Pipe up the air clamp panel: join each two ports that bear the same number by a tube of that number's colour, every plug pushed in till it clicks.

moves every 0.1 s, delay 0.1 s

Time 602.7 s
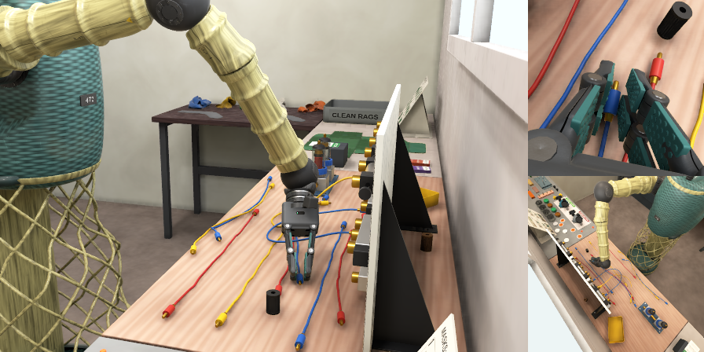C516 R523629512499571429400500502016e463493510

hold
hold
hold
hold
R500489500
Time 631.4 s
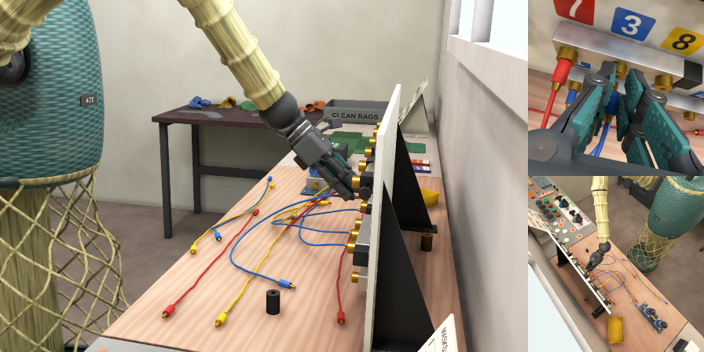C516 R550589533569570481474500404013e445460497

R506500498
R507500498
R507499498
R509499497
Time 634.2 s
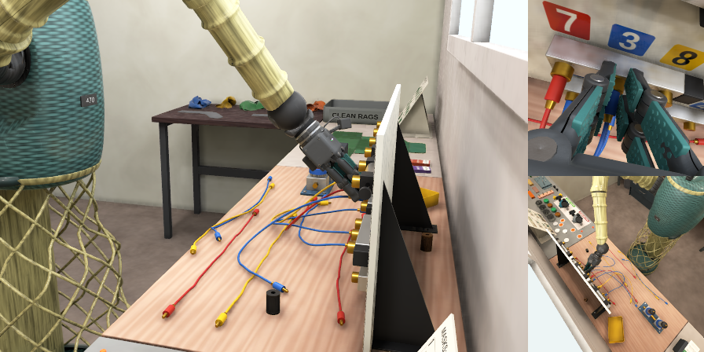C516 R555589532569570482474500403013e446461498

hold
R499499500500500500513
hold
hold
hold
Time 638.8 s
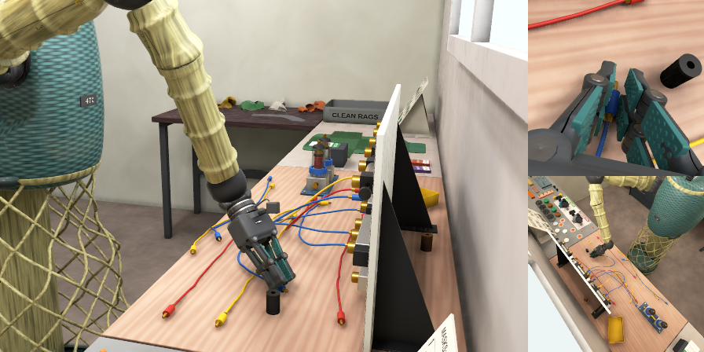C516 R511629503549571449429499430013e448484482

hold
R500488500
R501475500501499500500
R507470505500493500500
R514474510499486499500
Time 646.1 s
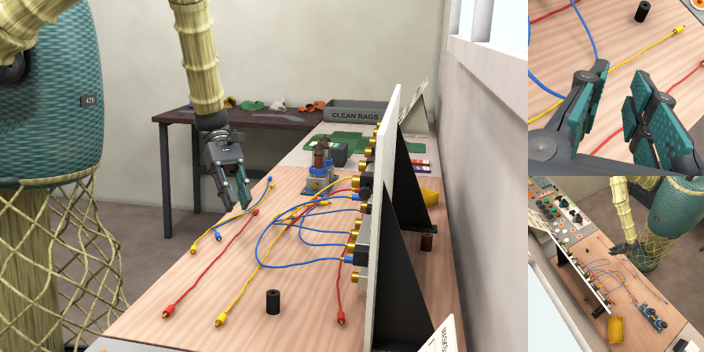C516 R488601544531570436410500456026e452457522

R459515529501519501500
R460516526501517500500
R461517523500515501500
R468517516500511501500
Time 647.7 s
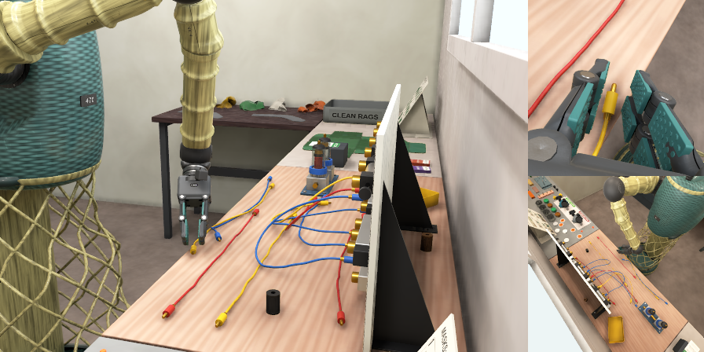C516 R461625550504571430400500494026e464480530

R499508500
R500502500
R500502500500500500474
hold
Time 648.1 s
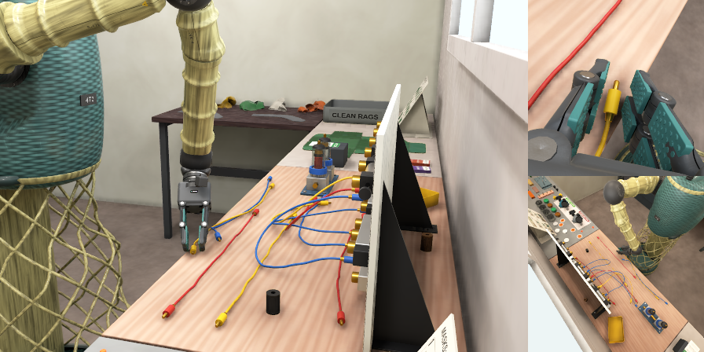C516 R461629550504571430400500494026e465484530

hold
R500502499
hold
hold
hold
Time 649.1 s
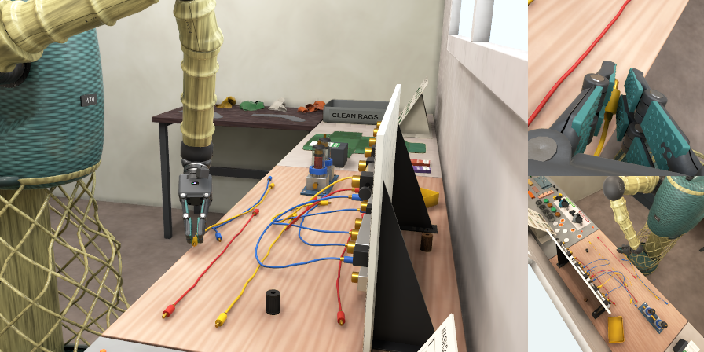C516 R462621550505572430400500492013e464479529

R532458509499487500500
R538461510499483500500
R541464511500482499500
R541465511500482499500
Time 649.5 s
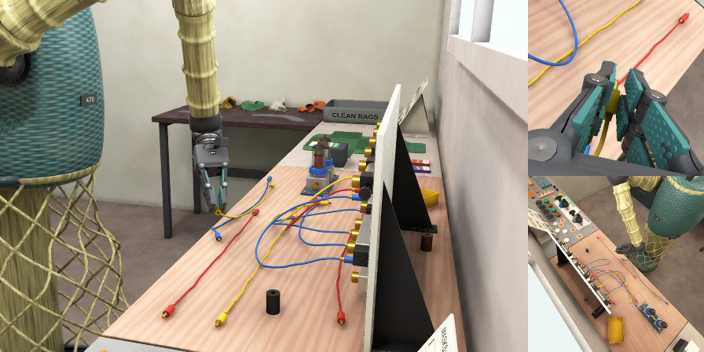C516 R477603554520571433404499471013e457462529

R542466511500482500500
R543466511500482500500
R543467509500482499500
R544468505500482499500
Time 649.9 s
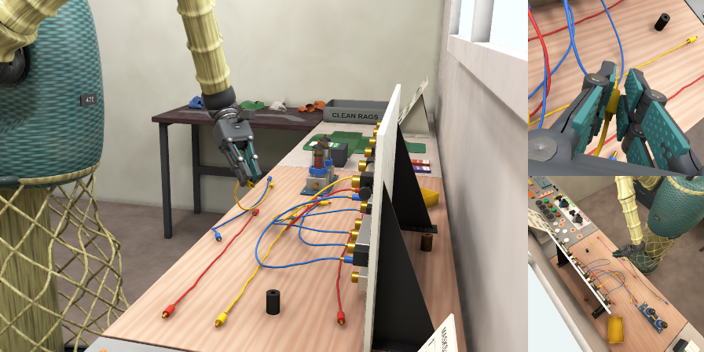C516 R494590558535571440414499449013e449451528

R545472495500482499500
R544479484500482499500
R540489470501482500500e486498460
R534499459501482500500e486504452
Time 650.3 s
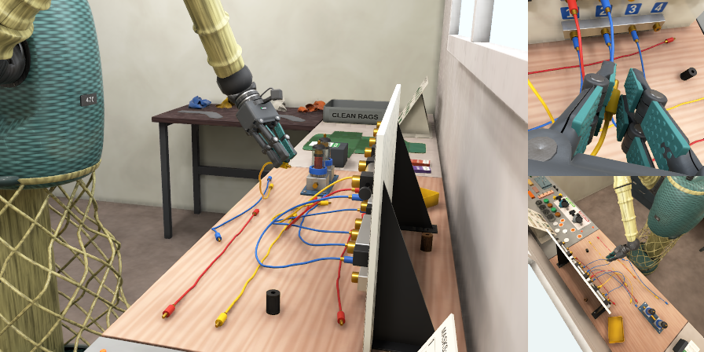C516 R513578557551571451431499428013e443444521

R527507453501482499500e486508451
R522512451500482499500e486512451
R522515453500482500500e487516451
R524518456500483500500
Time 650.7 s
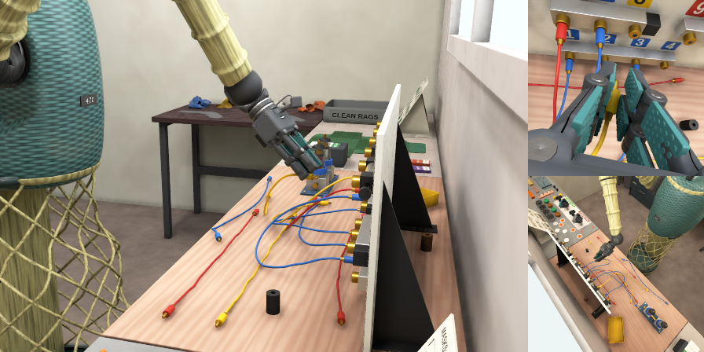C516 R527579537562571467453500412013e437447500

R527522465500486500500
R529524477501490500500
R526518487501495500500
R520508493
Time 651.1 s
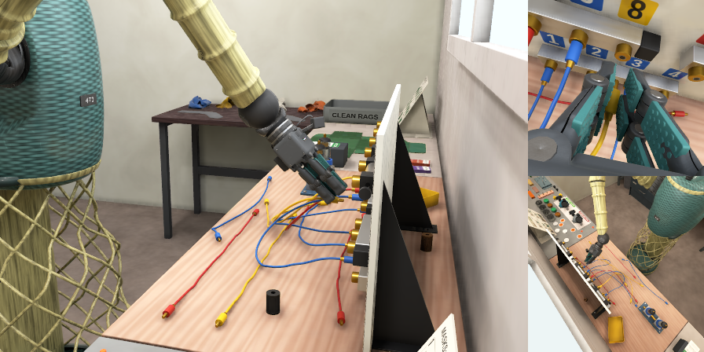C516 R540588522568571482474500403013e436456487

R510502497
hold
hold
hold
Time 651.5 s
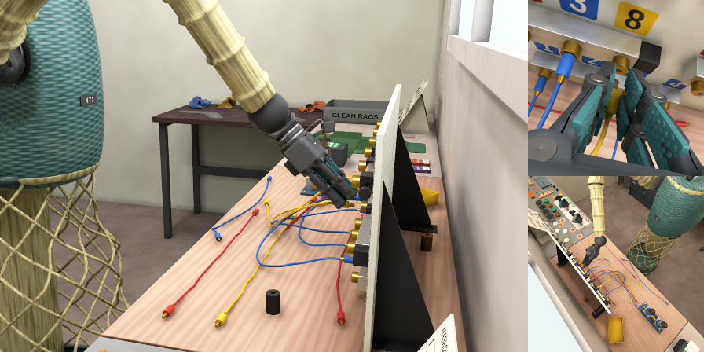C516 R544589520568571482474500403013e438458487

R502501499e500503497
R503501499
R504500499
R504500499
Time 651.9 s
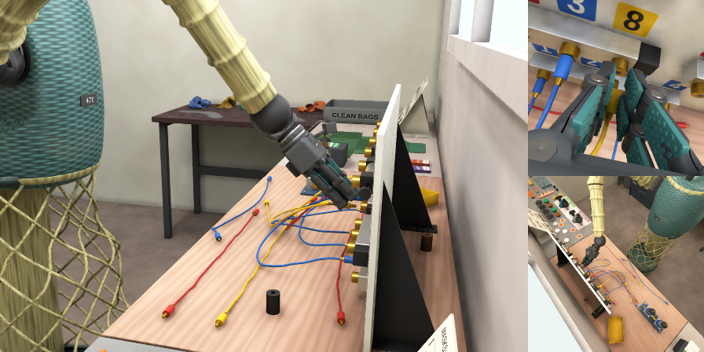C516 R545590520568571482474500403013e438459487

R505500499
R506500499499499499500
R506500499
R507500498500500500500
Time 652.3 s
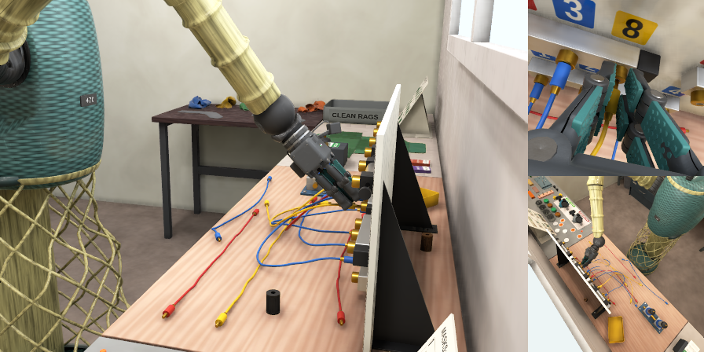C516 R548590519569571482475500403013e439460487

R509500498
R511500497
R513500496
R515501496
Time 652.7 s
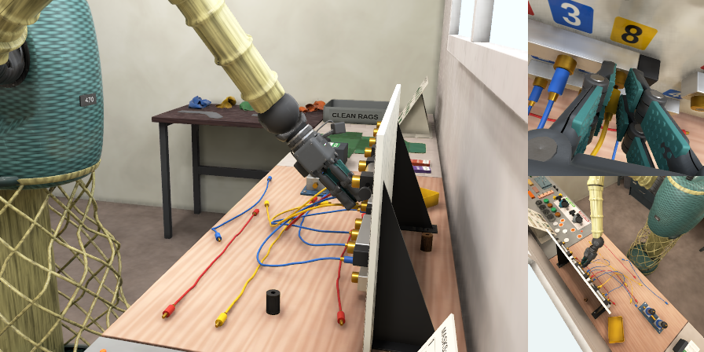C516 R549590519567572483475500403013e440459490

R518501495
R521501495
R521501495
hold
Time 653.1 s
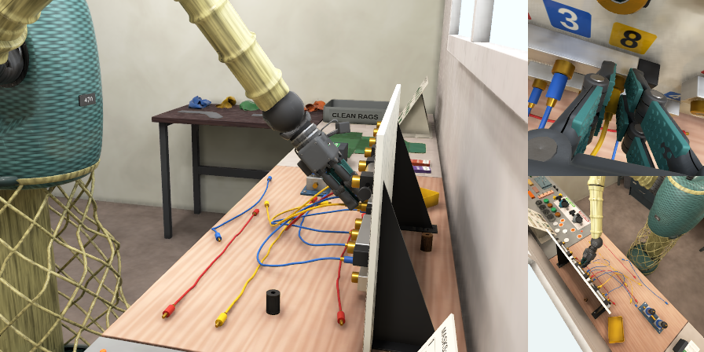C516 R551589518566573483475500403013e441458493

hold
R511501498
R505501499e497511484
R502501501
R499501501
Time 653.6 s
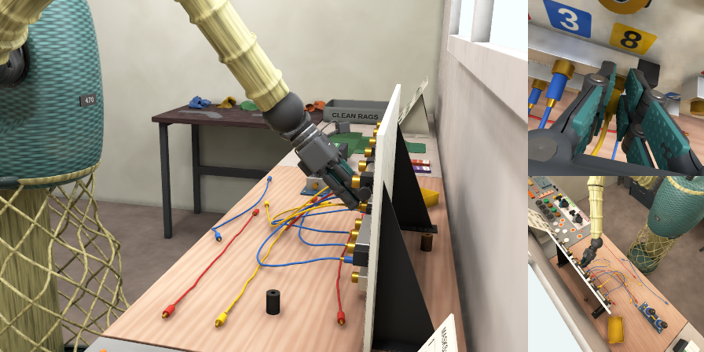C516 R551589518567573482475500403013e441459491

R499501501
hold
hold
R499501501500500500513
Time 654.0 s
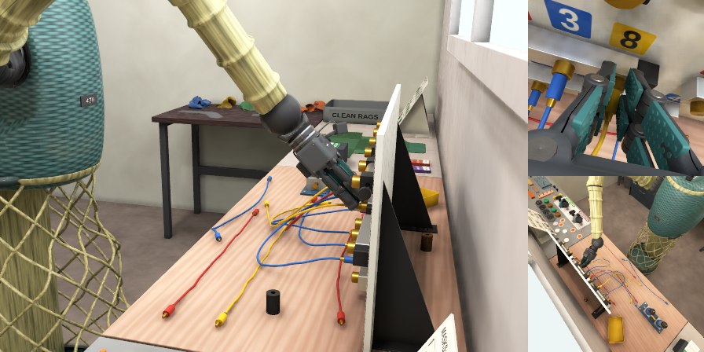C516 R551590519568571482475500403013e440460489

hold
hold
hold
R495494502
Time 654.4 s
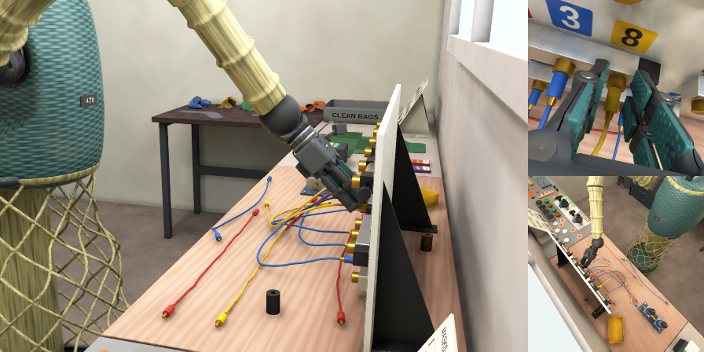C516 R550590519568571482475500403026e440460489

R487486504
R480480511
R477479521500499500500
R481487533500497500500e495487506
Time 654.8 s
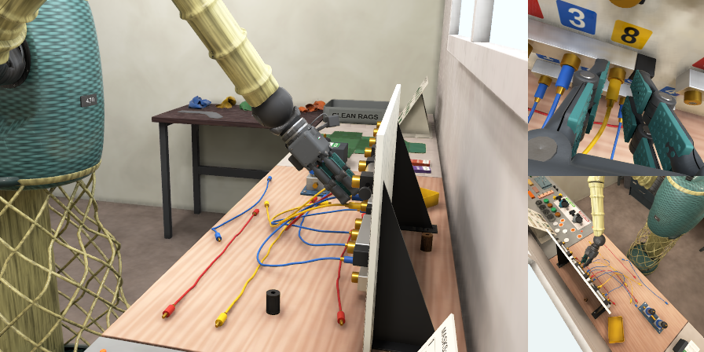C516 R545585521568571482475500403026e437455489

R489499545500495500500e506498512
R495507551500494500500e515504520
R497509554500494500500e517506523
R496509554500494500500e517507524
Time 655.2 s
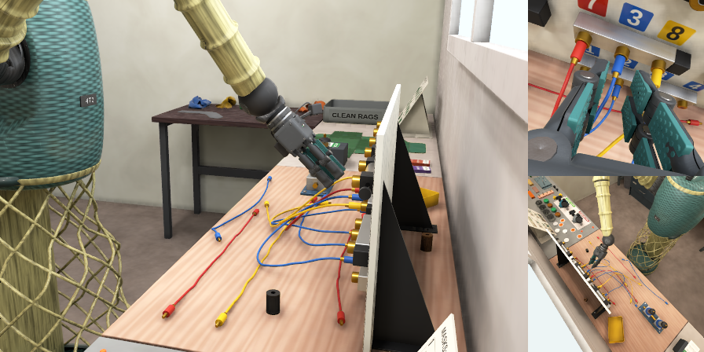C516 R539582536569571486480500402026e438452495

R496508553500494500500e517507525
R497508552500494500500e517507525
R497509552501494500500e516509526
R496509553501494500500e515509527
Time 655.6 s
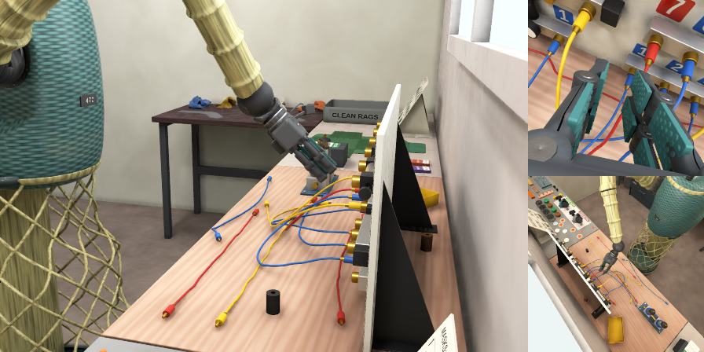C516 R538587562570571493490499400026e446455506

R496509552500494500500e515509529
R496508553500494500500e515510530
R496509553500494500500e514510530
R497508552500494500500e513510531
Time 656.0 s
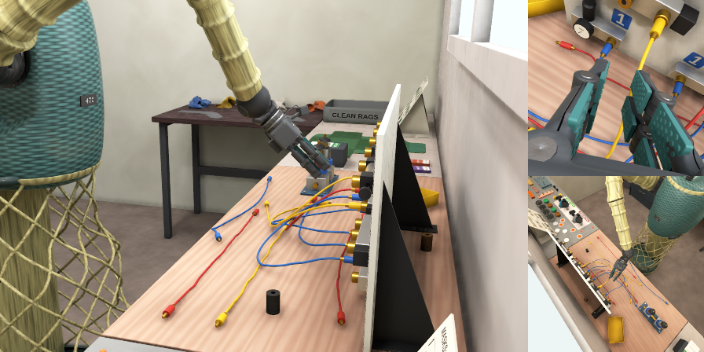C516 R536591586571571499499500400026e453460519

R496509552500494500500
R496509552501493500500
R497509552501493500500
R498511551500494500500e510515533
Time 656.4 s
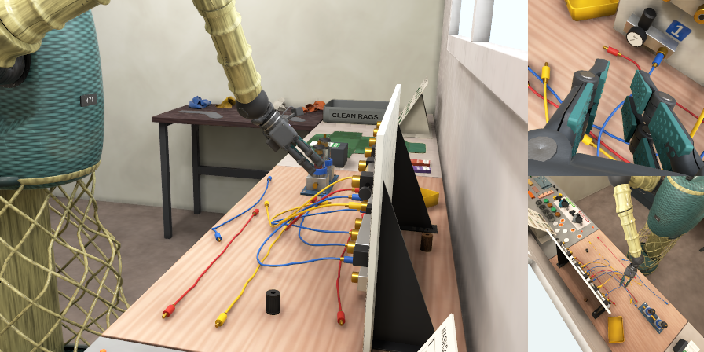C516 R535594606570571505507500400026e458464534

R499516550500494500500e514529522
R502523544500494500500e518544507
R506530534501495499500e520556496
R508532521501497499500e516550496
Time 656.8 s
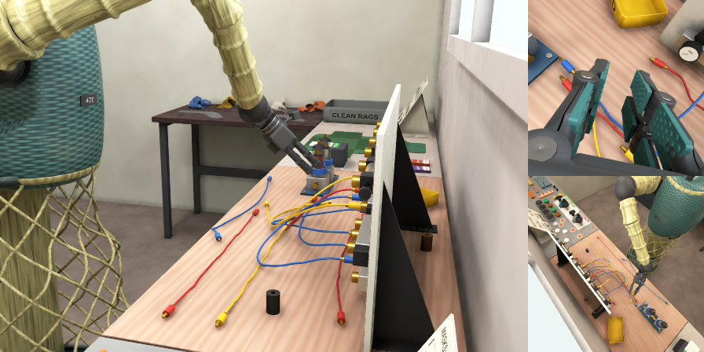C516 R534601629569571511516500401026e464476545

R508528509500498500500e510538494
R505517503e506527492
R502507500e503514494
Re501504498
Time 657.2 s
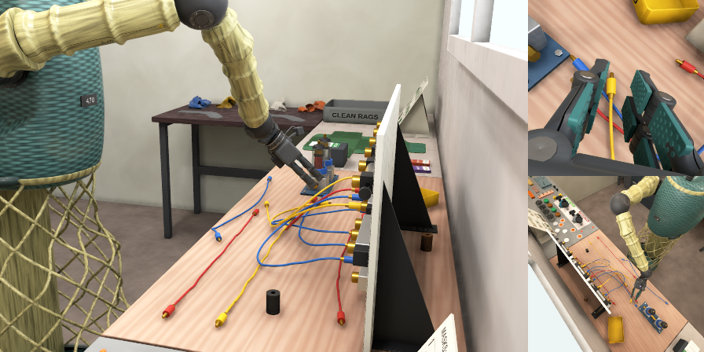C516 R538613637569571514521500402026e469494543

hold
hold
hold
hold
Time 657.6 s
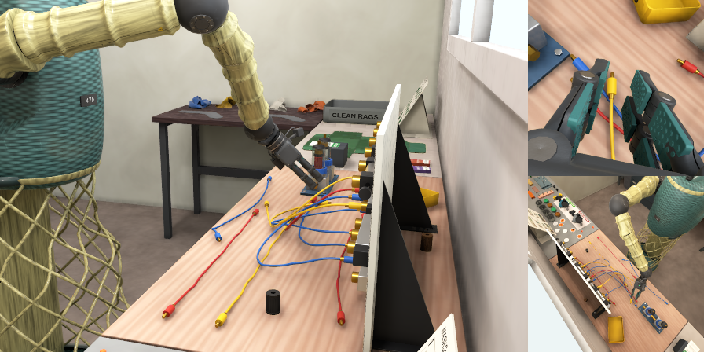C516 R538614637569571514521500402026e469495542

R499499498
hold
hold
hold
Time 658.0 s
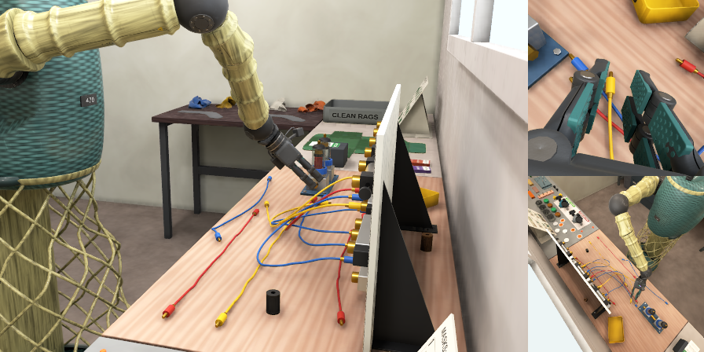C516 R538614637569571514521500402026e469494542

R510506503500497500496
R519513505500493499500
R524518506501491499500
R524520506501491500500
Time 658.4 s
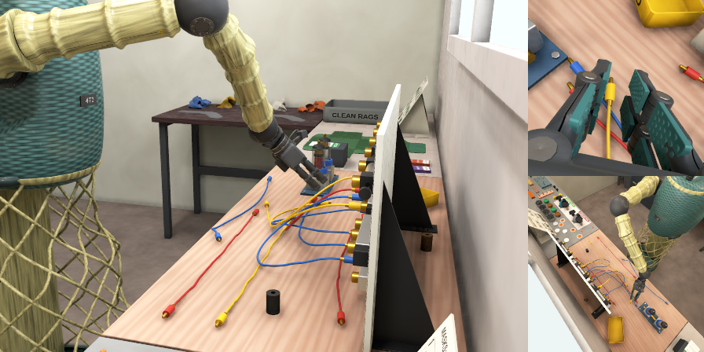C516 R542617638569571518526500403022e470497543

R519520505500492500500
R511519504500494500500
R505516502
R501511500
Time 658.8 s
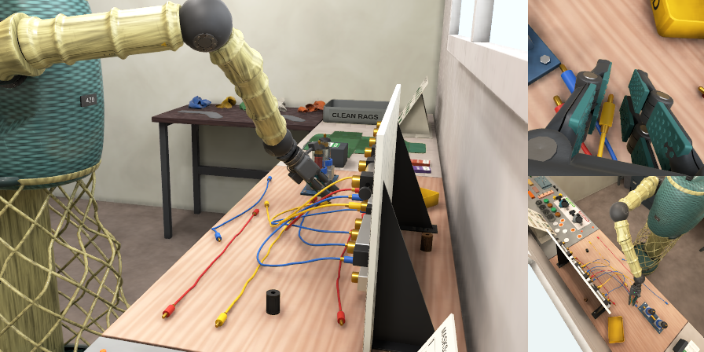C516 R550625640566571525536500407022e471505545

R497505499e501509495
R495501498e500504492
R493501497e500501495
R493501498
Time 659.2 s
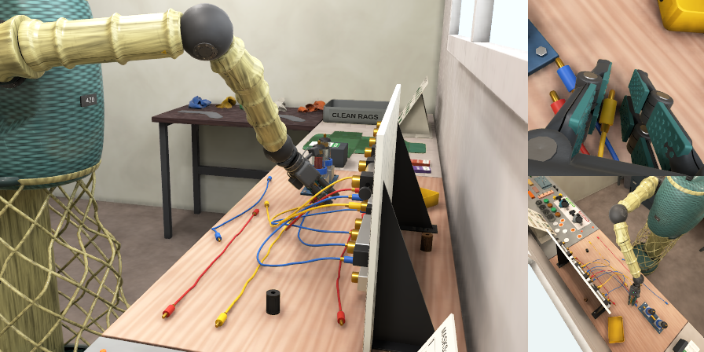C516 R550629639566571526537500407022e472508543

R495501499
hold
hold
R500500500500500500478
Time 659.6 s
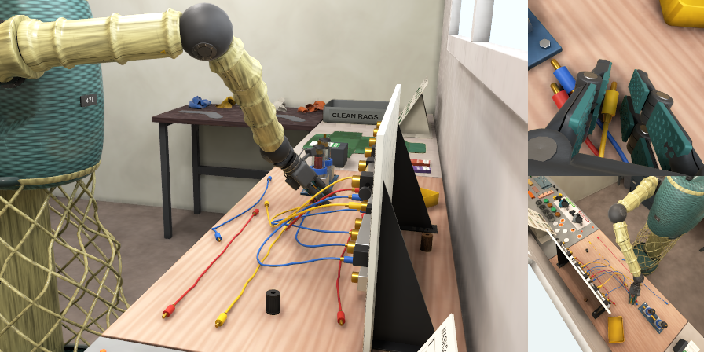C516 R548629639566570527537500407022e472508542

hold
hold
hold
hold
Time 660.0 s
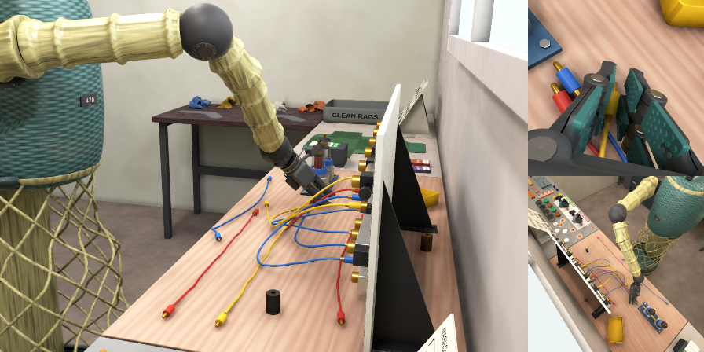C516 R548629639566570527537500407013e472508542

hold
hold
hold
R499501501
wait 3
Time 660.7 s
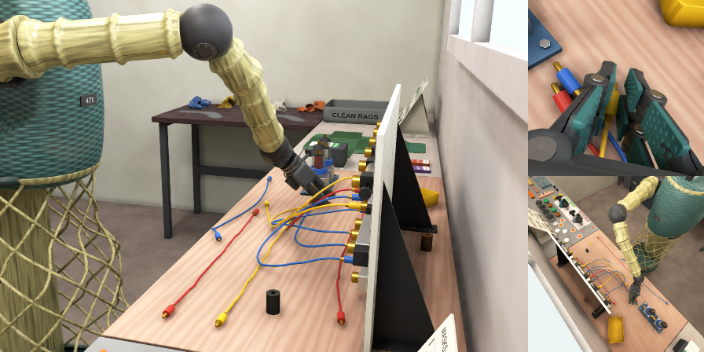C516 R547629639566570526537500407013e472508542

R502488500
R505473498
R513461494500501500500e495466500
R520456491500503500500e493463501
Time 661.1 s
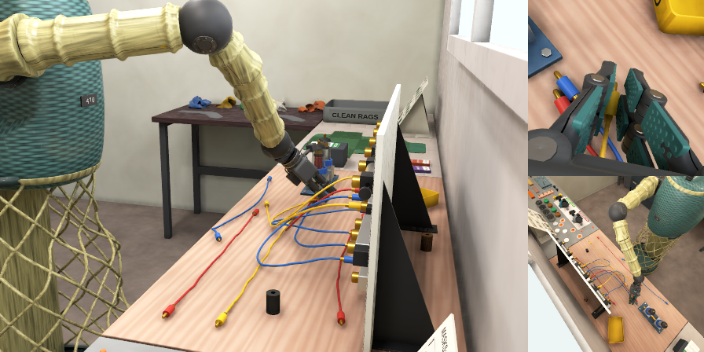C516 R549623639566570527537500407013e471503542

R526455488500504501500e492461506
R529456487500505500500e491463508
R529456487499506500500e492470507
R528456485499507500500e494481494
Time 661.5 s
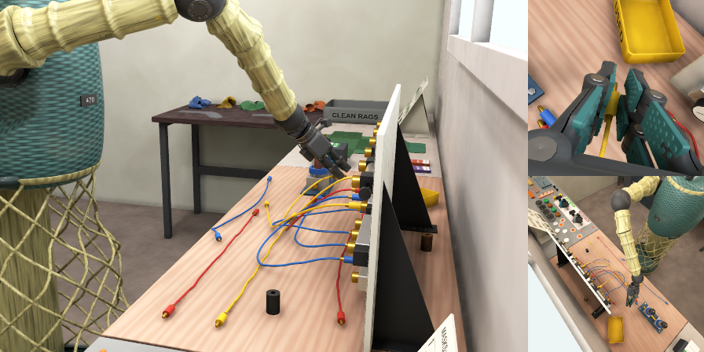C516 R559604634567570523532501405013e468487544

R523456479500507500500e494483485
R517458471500506500500
R503463464500506500500
R490469459500506499500
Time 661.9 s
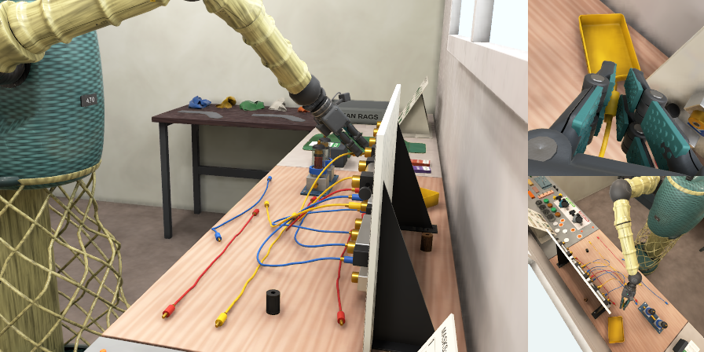C516 R570585624569571516522500402013e464477540

R480478456500506500500
R474485455500506500500
R470489455500506500500e480473470
R468490456500506501500e479474470
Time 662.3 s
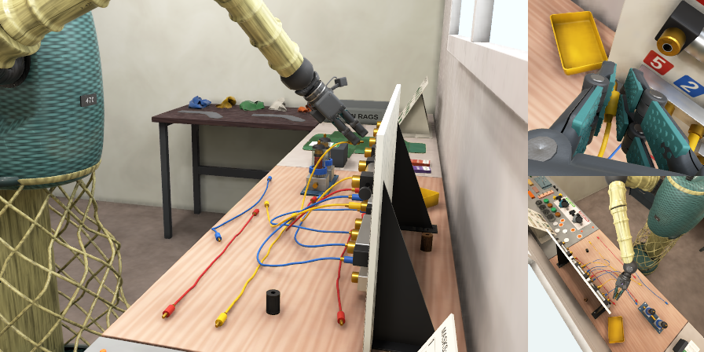C516 R564575608571570510514501401013e457464526

R468489457499507501500e479478468
R468490456499507500500
R468491455500506500500
R469491456500506501500
